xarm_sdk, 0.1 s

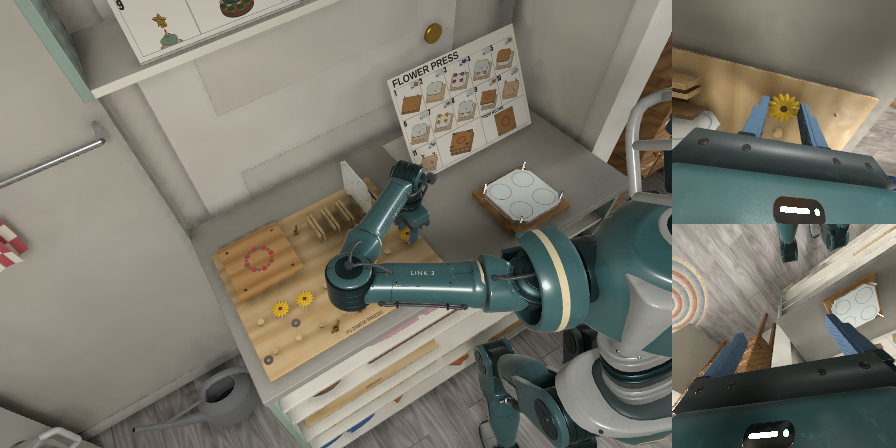R 286 -205 322, 0 0 -100, 0 100 0, 110. L 360 363 44, 1 -1 -100, -93 -36 -1, 40. Base. Camera -301 538 980, 62 0 -79, -15 -98 -12
right.set_servo_cartesian([286.0, -205.0, 321.7, -180.0, 0.0, 180.0])
right.set_gripper_position(850)
left.set_servo_cartesian([360.5, 363.1, 44.1, -179.7, -0.8, -68.8])
left.set_gripper_position(310)
base.move(0.0, 0.0, 0.0)

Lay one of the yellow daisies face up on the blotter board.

right.set_servo_cartesian([286.4, -205.3, 321.5, -180.0, 0.0, 180.0])
left.set_servo_cartesian([376.8, 309.4, 53.6, -180.2, -0.4, -68.8])
left.set_gripper_position(292)
base.move(-0.1, 0.1, 0.0)
